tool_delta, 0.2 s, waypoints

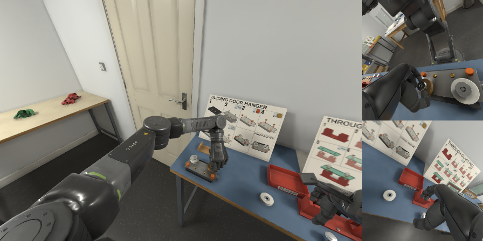R 406 441 172, -1 100 0, 68 0 73, 59, tips 15 10 124, 23 84 125, 6 84 125, -10 40 67, -22 39 60. L 150 534 399, -1 100 1, -2 -1 100, 13, tips 17 -26 106, 18 -64 108, 7 -44 73, -10 -40 65, -22 -39 59. Base. Camera 577, -1 54 84, 100 1 0

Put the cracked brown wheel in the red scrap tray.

R501500500500500500501t500500500i500500500m500500500r500500500l501500499 L501500500501500447487t500493497i501508497m500500497r500500497l501500498 B500500500
